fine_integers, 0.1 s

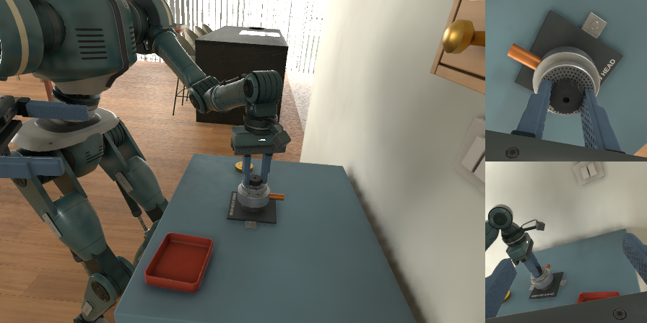R 379 -347 269, 82 56 -7, 54 -82 -19, 110. L 524 -22 81, 0 2 -100, -80 -60 -1, 31. Base. Camera 717 -585 431, -33 82 -46, 91 40 6
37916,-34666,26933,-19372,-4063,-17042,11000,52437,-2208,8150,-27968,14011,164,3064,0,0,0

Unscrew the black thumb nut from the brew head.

37911,-34665,26944,-19371,-4065,-17044,11000,52426,-2224,8150,-27946,14046,155,4564,4,11,0
